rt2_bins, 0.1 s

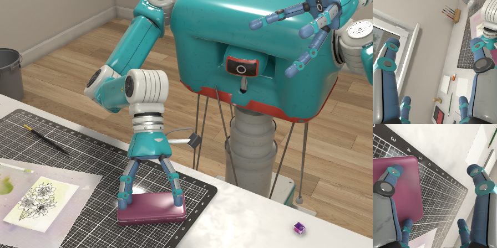R 600 42 70, 54 37 -76, 84 -28 46, 123, tips 0 -68 124, 68 0 123, 0 68 123, -68 0 123. L 465 203 395, 80 -54 -25, -60 -74 -31, 126, tips 0 73 123, 73 0 123, 0 -73 123, -73 0 123. Camera 1056 403 662, -69 -42 -59, -52 86 -1

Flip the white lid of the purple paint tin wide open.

0 128 128 130 128 128 128 0 128 128 128 128 128 128 128 128 128 128 128 128 128 128 128 128 128 128 10 128 124 129 122 128 130 128 134 130 134 128 130
